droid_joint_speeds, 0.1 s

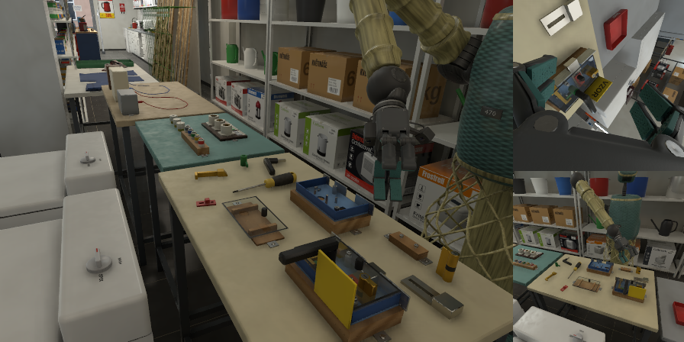R joints 127 9 45 107 22 10 24, 760 212 183, 43 66 -62, 41 46 78, 112. Torso joints 638. Camera 1216 625 452, -38 -83 -40, -91 41 2

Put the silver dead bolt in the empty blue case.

[-0.32, -0.06, 0.18, -0.10, 0.83, 0.89, -0.35, 0.00, -0.015]
